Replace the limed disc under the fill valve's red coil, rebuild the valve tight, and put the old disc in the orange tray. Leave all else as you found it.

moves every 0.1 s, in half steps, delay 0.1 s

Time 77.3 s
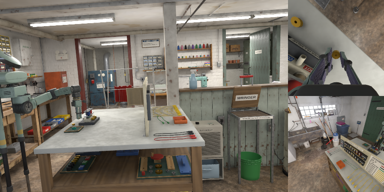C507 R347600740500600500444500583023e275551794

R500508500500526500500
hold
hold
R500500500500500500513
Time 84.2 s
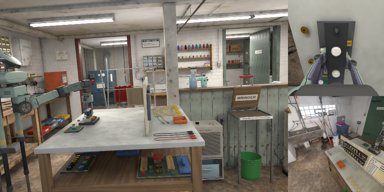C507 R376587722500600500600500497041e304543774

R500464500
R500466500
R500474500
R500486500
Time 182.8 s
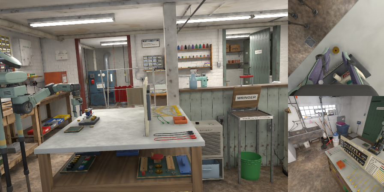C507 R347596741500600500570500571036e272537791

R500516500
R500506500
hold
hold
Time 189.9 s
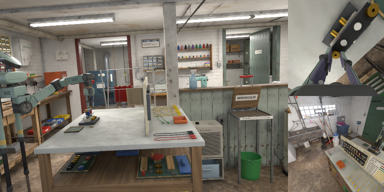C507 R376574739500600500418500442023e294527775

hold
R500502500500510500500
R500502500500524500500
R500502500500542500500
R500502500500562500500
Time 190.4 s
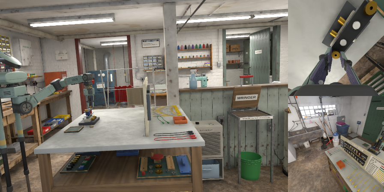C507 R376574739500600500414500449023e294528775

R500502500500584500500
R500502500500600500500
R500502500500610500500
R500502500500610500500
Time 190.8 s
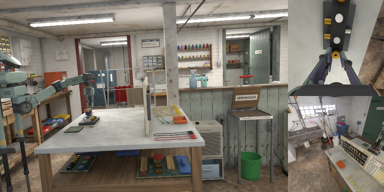C507 R376574739500600500400500505023e295531776

R500502500500612500500
R500502500500610500500
R500502500500610502500
R500502498500610502500
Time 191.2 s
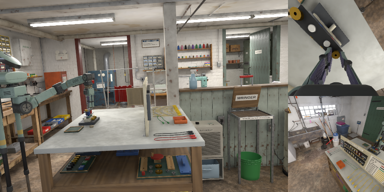C507 R376574740501600500435500576023e297536777

R500502498500610500500e502502500
R500502498500612500500
R500502498500610500500
R500502498498608500500e502498500
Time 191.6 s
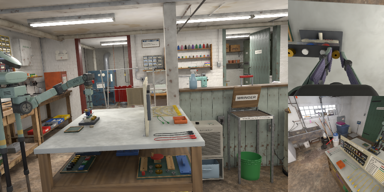C507 R376574740501600500510500600023e298537777

R500502498498608500500e500490498
R500502498500612500500
R500502498500612502500
R500502498500610502500e500496498
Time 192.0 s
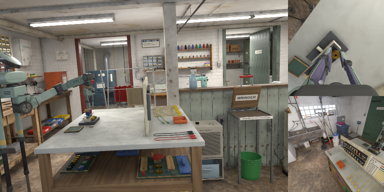C507 R376574740501600500578500562023e298538777

R500502498500608500500
R500502498500608500500
R500502498500610502500e498500500
R498502498498610500500e498488498
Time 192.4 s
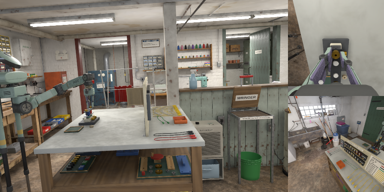C507 R377574739500600500599500486023e298538777

R498502498500608500500
R498502498500608502500
R498502498500608502500e500496498
R498502500500610502500
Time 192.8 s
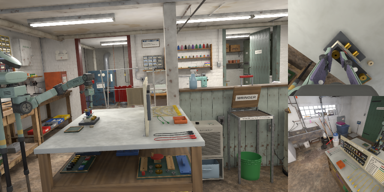C507 R376574739500600500558500419023e298538777

R498502500500608500500
R498502500500602500500
R498502500500566500500
hold
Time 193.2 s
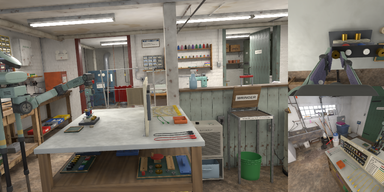C507 R376574739500600500483500401023e299540777

hold
R500502500500500502500
hold
hold
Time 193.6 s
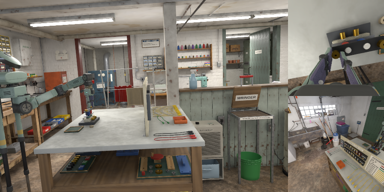C507 R376574739500600500473500404023e299540777

R500500500500500500500
hold
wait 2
R500500500500494500510
R500502500500480500507
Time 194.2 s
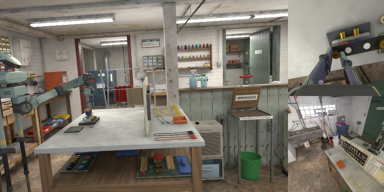C507 R376574739500600500473500404023e299540777

R500502500500442500500
R500500502500404500500
R500498502500386500500
R500500500500380500500
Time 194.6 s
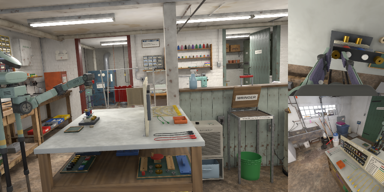C507 R376575739500600500523500403030e298538777

R500500500500382500500
R500500500500384500500
R500498500500382500500
R500498500500382500500
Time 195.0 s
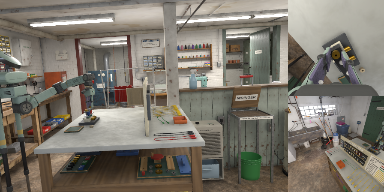C507 R376574739500600500590500456030e297534776

R500500500500382500500e487468494
R500500500500382500500
R500500500500382500500e496492499
R500500500500384500500
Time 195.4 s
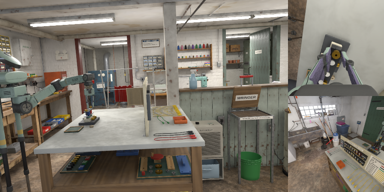C507 R376574739500600500591500542030e295528775

R500500500500384500500e500506502
R500498500502384500500e500504502
R500502500500380500500e500504502
R500500500500382500500e500504502
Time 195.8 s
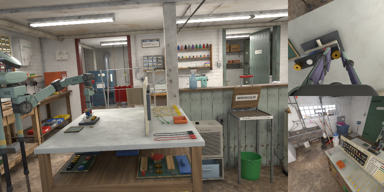C507 R376574739500600500528500596030e295528775

R500500500500382500500
R500498500500380500500e500500500
R500498500502380500500
R500502500500382500500e500500500
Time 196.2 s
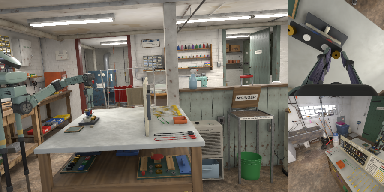C507 R376574739500600500443500582030e295528775

R500500500500384500500e502506502
R498500500500382500500e500504502
R500500500500380500500e502502500
R500500500500384500500
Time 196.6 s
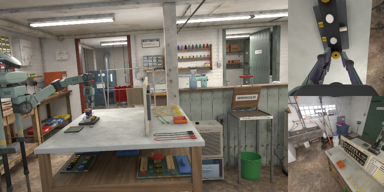C507 R376574739500600500400500508030e295528775

R500500500500384500500
R500498500500390500500e493476491
R500500500500428500500
hold
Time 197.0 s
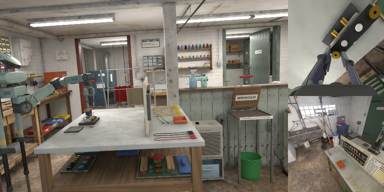C507 R376574739500600500425500434030e293525774

R500500500500496500500
hold
R500500500500502500489
hold
R500500500500506500500
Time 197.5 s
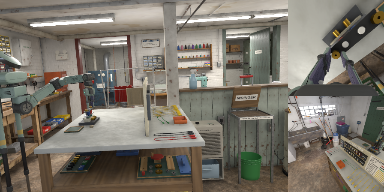C507 R376574739500600500428500431028e293524773

R500500500500514500500
R500500500500528500500
R500500500500560500500
R500500500500590500500
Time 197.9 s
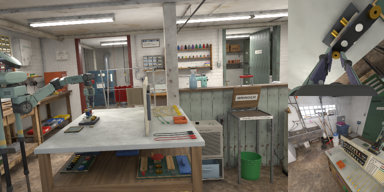C507 R376574739500600500417500444023e294525774

R500500500500606500500
R500500500500608500500
R500500500500606500500
R500500500500608500500
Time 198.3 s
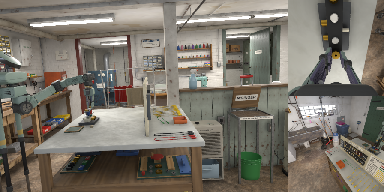C507 R376574739500600500402500517023e295530775

R500500500500608500500
R500500500500610500500
R500500500500608500500
R500500500500608500500
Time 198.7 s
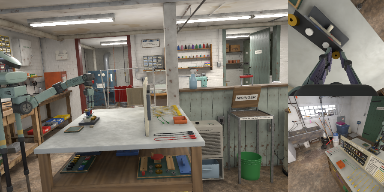C507 R376574739500600500444500583023e297534777

R500500500500608500500
R500500500500610500500e504504499
R500500498500610500500
R500500498500610500500
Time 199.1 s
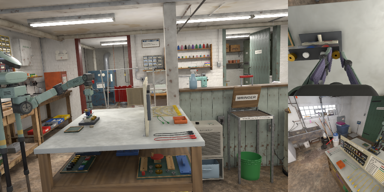C507 R376575740501600500521500598023e298537777

R500500498500608502500e504506499
R500500498500610502500e499488496
R500500498500606500500
R500500498498606500500
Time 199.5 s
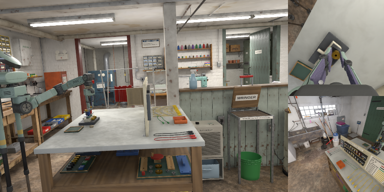C507 R376575740500600500585500552023e298538777

R500500498498608500500e500500500
R500500498500610500500e496488499
R500500498500610500500
R498500498500608502500e504506499
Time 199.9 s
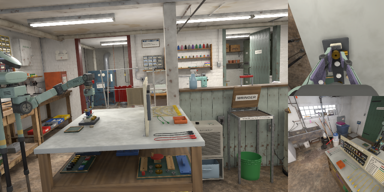C507 R376575740500600500597500475023e298538777

R498500498500606502500e498492498
R498500498500608502500
R498500498500608500500
R498500500500608502500
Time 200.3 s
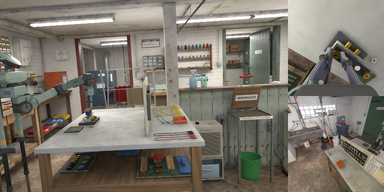C507 R376575739500600500550500413023e298538777

R498500500500608502500e504508499
R498500500500600500500e496488499
R498500500500564500500
hold
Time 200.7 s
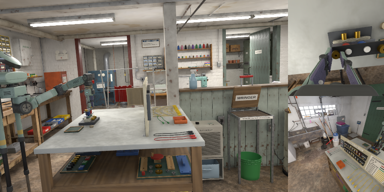C507 R376575739500600500477500403023e298539777

hold
hold
R498500500500494502510
R498500500500482502507
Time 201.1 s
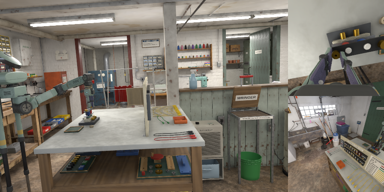C507 R376575739500600500474500404023e298538777

R498500500500444500500
R500498500500404500500
R500498500500386500500e491472495
R500500500500380500500
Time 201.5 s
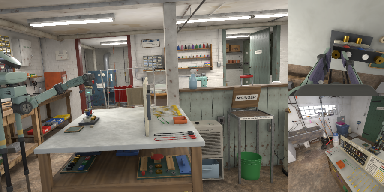C507 R376574739500600500523500403030e298537777

R500500502500382500500
R500500500500382500500
R500500500500382500500
R500500500500380498500
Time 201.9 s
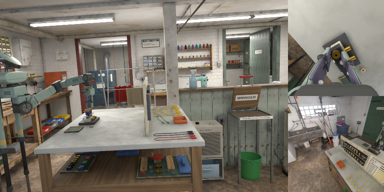C507 R376575739499600500590501456030e296531776

R500500500500382500500e496496501
R500498500500384500500
R502500500500382500500e502506502
R500500500500382500500
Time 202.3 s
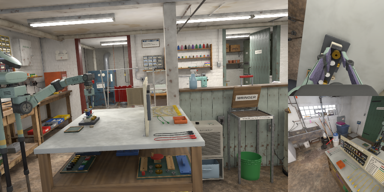C507 R376574739500600500591500540030e295528775

R500502500500382500500e498500500
R500500500502384500500e500502500
R500500500500384500500
R500498500500382500500e500502502
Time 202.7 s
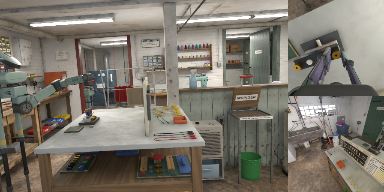C507 R376575739500600500527500596030e295528775

R500498500500382500500
R500502500500380500500e502506502
R500500500500384500500e500504502
R500500500500382500500e500498498
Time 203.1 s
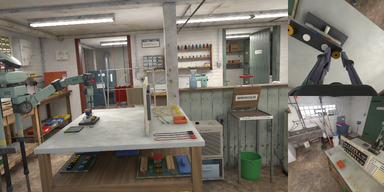C507 R376575739500600500444500583030e295528775

R500500500500380500500e500500500
R500500500500382500500
R500500500500380500500e502504502
R500498500500382500500
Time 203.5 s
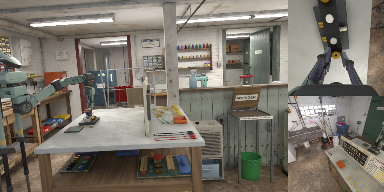C507 R376574739500600500400500510030e294528775

R500502500500382500500e497488494
R500500500500390500500
R500500500500430500500
R500498502500476500500
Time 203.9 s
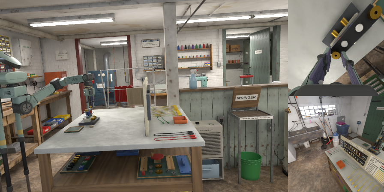C507 R376575739500600500425500434030e294525774

R500500500
hold
R500500500500500500489
R500500500500502500500
R500500500500506500500
